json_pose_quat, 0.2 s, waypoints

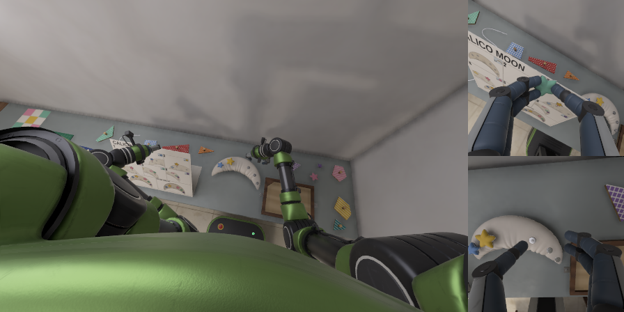R 499 -39 132, 13 2 -99, 3 -100 -2, 57, tips 0 -38 146, 12 37 146, -12 36 147. L 368 436 332, 57 15 -81, 40 -91 11, 14, tips 0 16 145, 12 -15 146, -12 -15 146. Base. Head 11 64. Camera 93 13 985, 43 8 -90, 19 -98 0
{"right": {"position": [0.499, -0.039, 0.132], "rotation": [0.009, -0.998, -0.014, -0.067], "gripper": 0.057, "thumb": [0.000, -0.038, 0.146], "index": [0.012, 0.037, 0.146], "middle": [-0.012, 0.036, 0.147]}, "left": {"position": [0.368, 0.436, 0.332], "rotation": [0.010, -0.927, -0.213, -0.308], "gripper": 0.014, "thumb": [0.000, 0.016, 0.145], "index": [0.012, -0.015, 0.146], "middle": [-0.012, -0.015, 0.146]}, "base": [0.000, 0.000, 0.000], "head": [0.193, 1.119]}

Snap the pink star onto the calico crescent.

{"right": {"position": [0.501, -0.109, 0.131], "rotation": [-0.001, -0.997, 0.046, -0.063], "middle": [-0.012, 0.037, 0.147]}, "left": {"rotation": [0.011, -0.927, -0.213, -0.308], "gripper": 0.000, "thumb": [0.000, 0.003, 0.140], "index": [0.012, -0.001, 0.140], "middle": [-0.012, -0.003, 0.141]}}
